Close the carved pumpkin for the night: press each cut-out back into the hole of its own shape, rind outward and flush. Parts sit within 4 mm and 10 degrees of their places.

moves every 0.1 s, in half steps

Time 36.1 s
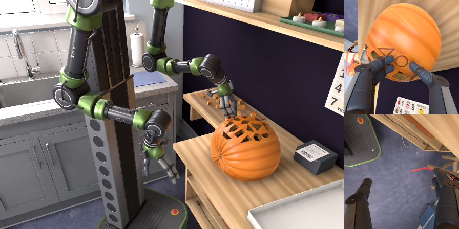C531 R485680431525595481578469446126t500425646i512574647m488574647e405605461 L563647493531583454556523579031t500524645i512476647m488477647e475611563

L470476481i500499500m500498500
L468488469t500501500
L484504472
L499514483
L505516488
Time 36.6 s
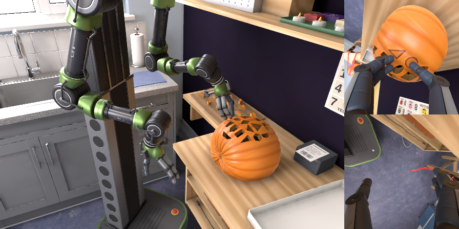C531 R485680431525595481578469446126t500425646i512574647m488574647e405605461 L559647488531583454556523579032t500525645i512476647m488476647e477611564

L505512493
hold
hold
hold
hold
L494488505t500511501i500492500m500492500
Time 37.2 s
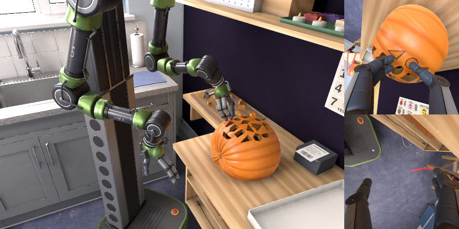C531 R485680431525595481578469446126t500425646i512574647m488574647e405605461 L559647488531583454556522580032t500525645i512475647m488476647e477611564

L490470519501498502500t500522501i500483500m500483500
L503460547503488503500t500520500
L524464574507476505500t500510500
L549482598510460512500t500501500
L569500606514448520500t500498500
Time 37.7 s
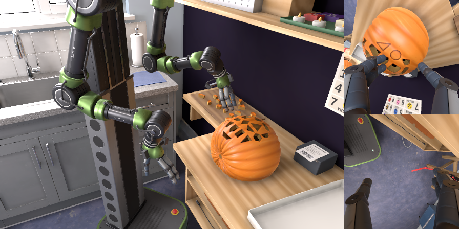C531 R485680431525595481578469446126t500425646i512574647m488574647e405605461 L564641502534587463542522588068t500544646i512459647m488459647e475611563

L588526604512440527500
L599550595509436529500
L599566592507434530500
L594572596508434528500
L588572601511438522500
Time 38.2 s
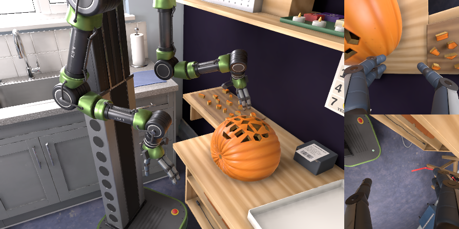C531 R485680431525595481578469446126t500425646i512574647m488574647e405605461 L584653523526595483491520598067t500543646i512459647m488459647e490614547

L582570603514444517500
L579566599513452515500
L579560593512458514500
L575552586507460515500
L568546584507462515500
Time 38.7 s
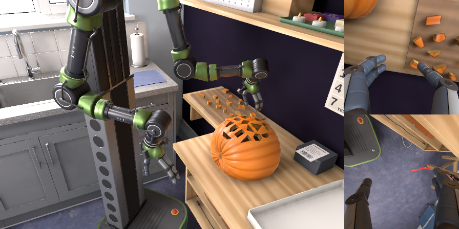C531 R485680431525595481578469446126t500425646i512574647m488574647e405605461 L602667544517598498456509589067t500543646i512459647m488459647e512612543

L555540580504464515500
L539534574504466515500
L524530566503468513500
L513526555505474512500
L506528535504484507500
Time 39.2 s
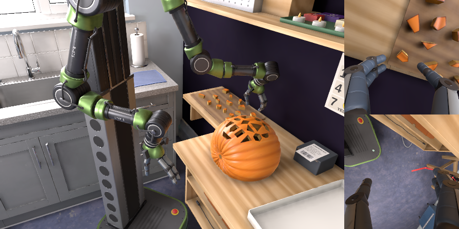C531 R485680431525595481578469446126t500425646i512574647m488574647e405605461 L609675559506600504436501577067t500543646i512459647m488459647e530606545

L501528517
L498522504
L497514500
hold
hold
